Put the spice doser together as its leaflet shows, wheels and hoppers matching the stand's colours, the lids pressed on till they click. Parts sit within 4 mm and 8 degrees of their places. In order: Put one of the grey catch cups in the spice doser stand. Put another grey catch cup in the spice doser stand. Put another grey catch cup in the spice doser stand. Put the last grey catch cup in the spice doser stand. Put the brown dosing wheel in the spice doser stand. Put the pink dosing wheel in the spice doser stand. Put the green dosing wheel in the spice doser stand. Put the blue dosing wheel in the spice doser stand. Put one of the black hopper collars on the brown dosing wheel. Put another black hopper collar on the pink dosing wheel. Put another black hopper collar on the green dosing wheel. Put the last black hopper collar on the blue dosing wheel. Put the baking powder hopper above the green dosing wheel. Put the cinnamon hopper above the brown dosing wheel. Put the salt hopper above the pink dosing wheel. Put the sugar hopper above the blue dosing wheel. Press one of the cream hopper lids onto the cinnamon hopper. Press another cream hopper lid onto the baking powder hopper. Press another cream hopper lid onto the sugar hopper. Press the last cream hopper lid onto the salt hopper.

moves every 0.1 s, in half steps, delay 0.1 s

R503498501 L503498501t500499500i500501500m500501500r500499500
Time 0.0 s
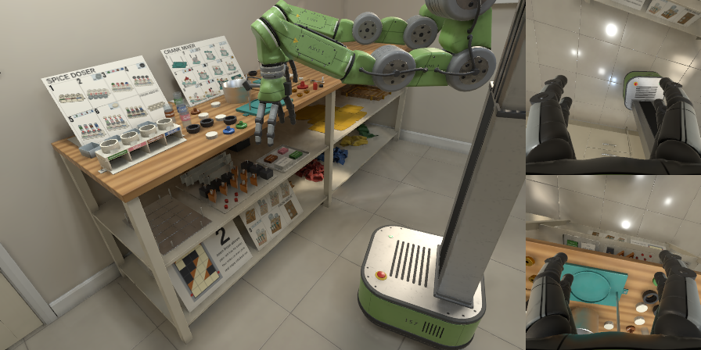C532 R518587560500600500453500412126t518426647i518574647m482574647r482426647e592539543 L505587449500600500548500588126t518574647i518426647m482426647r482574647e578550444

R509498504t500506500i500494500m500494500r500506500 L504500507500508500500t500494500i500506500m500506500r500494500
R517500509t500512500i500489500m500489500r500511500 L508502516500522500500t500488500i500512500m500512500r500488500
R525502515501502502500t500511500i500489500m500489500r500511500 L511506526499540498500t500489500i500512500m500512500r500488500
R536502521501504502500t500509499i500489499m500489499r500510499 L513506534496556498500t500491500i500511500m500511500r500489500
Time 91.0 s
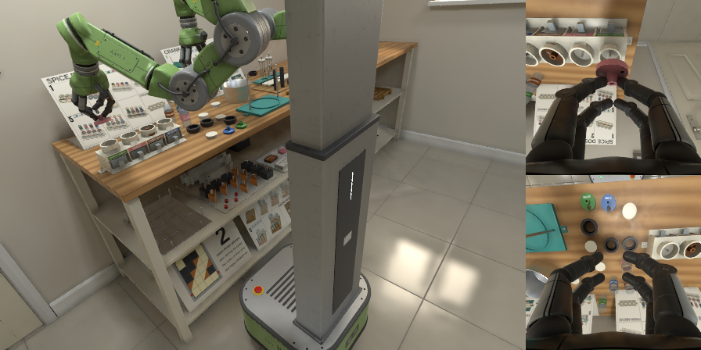C532 R436562547500600500431500427027t518479647i518522647m482521647r482478646e503527519 L368570473465587533432500427010t519511647i518485647m482492645r482509645e458548435

Li500504499m500497501r500503501
Li500505498m500499500r500501500
Lt500494498i500509497m500503499r500497499
Lt500492497i500512495m500506497r500493497
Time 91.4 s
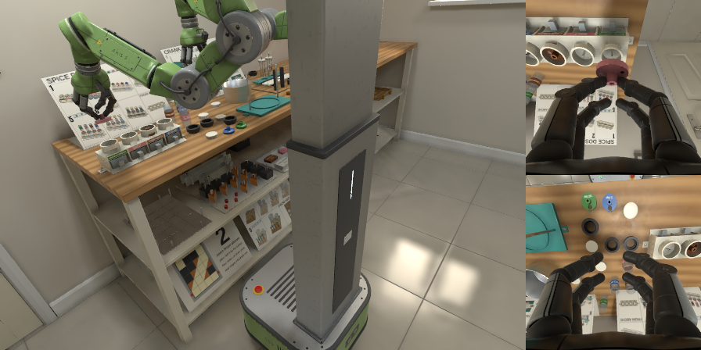C532 R436562547500600500431500428027t518479647i518522647m482521647r482478646e503527519 L368570473465587533432500427010t519511647i518484647m482489646r482511646e458548436

Lt500491497i500513495m500508497r500492497
Lt500492497i500512496m500505498r500495498
Lt500493497i500510496m500502499r500498499
R509508495 L504502507t500494497i500508497m500499500r500501500
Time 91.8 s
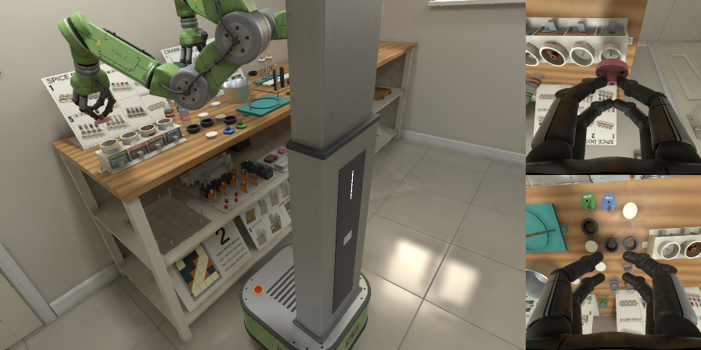C532 R436562547500600500431500428027t518479647i518522647m482521647r482478646e503527519 L368570474465587533432500427009t519510647i518485647m482494644r482507644e458548435

R518528487 L506508518t500496498i500507498m500498501r500502501
R531554477e536536483 L511516533i500506498m500497501r500503501
R543578470500498500500e555540474 L514524550498498501500t500495498i500508497m500500501r500500501
R553598464 L518532566t500493497i500510496m500502499r500498499
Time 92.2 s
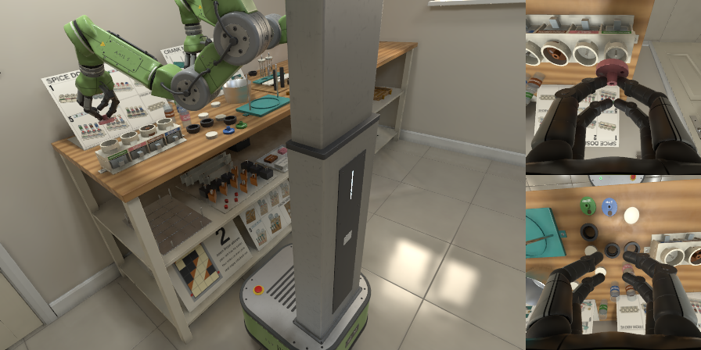C532 R440570544500600500431500427027t518479647i518522647m482521647r482478646e507531518 L369572478465588533432500427010t519511647i518485647m482492645r482509645e459548436

R560614460500496500500 L519538575498498501500i500511496m500504498r500496498
R556616462e569568471 L519544570498500501500i500510497m500503499r500497499e501504509
R548606467e539532484 L514550555i500509497m500501500r500499500e503510510
R532586476 L509546534i500510496m500502499r500498499
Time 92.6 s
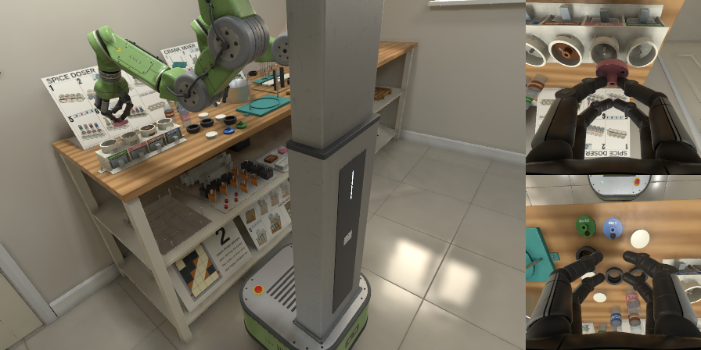C532 R451593536500600500433500426027t518479647i518522647m482521647r482478646e521544511 L372581493464588531432498426009t519510647i518485647m482493644r482507644e459551439

R520566486 L505538516
R510542494 L502526503t500494498i500509497m500501500r500499500
R503518498
R502504499 L502502499t500493498i500509497m500501500r500499500
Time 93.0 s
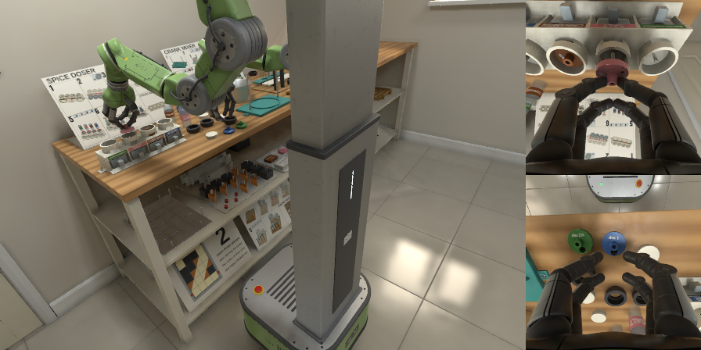C532 R454605534500600500433500426027t518479647i518522647m482521647r482478646e527549509 L373588496464588531432498426009t519511647i518485646m482493644r482507644e460553439

Lm500501499
Lt500495498i500507498m500499500r500501500
Lt500496498i500506498m500497501r500502501
R503502501 Lt500497498i500504498m500496501r500504501
R503514498 L502506499t500497499i500504499
